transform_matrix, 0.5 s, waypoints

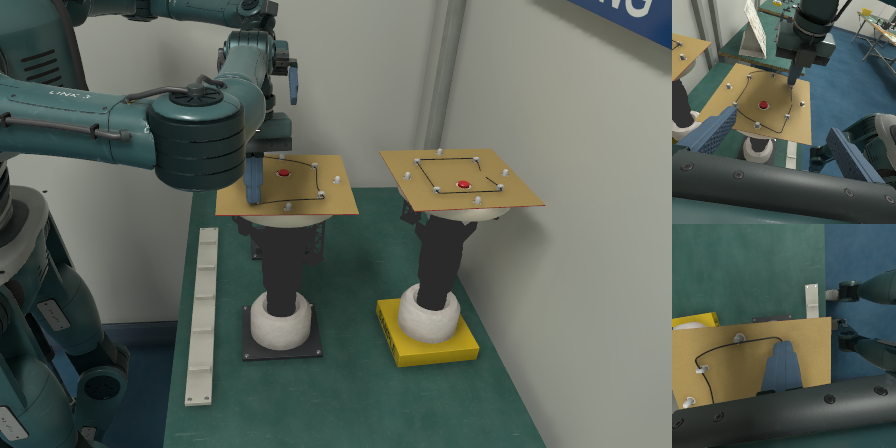R 401 -67 1053, 1 -14 -99, -99 -12 0, 0. L 419 146 1131, -1 -90 -44, -100 0 1, 110. Base. Camera 379 -857 1505, 16 83 -54, 99 -15 7
right matrix: 0.122 -0.992 0.014 0.401 -0.982 -0.123 -0.144 -0.067 0.144 0.004 -0.990 1.053; gripper: 0.000
left matrix: 0.010 -1.000 -0.006 0.419 -0.437 0.001 -0.900 0.146 0.900 0.012 -0.437 1.131; gripper: 0.110
base: 0.000 0.000 0.000

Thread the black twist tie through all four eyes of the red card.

right matrix: 0.122 -0.992 0.013 0.402 -0.982 -0.123 -0.142 -0.067 0.143 0.004 -0.990 1.053; gripper: 0.022
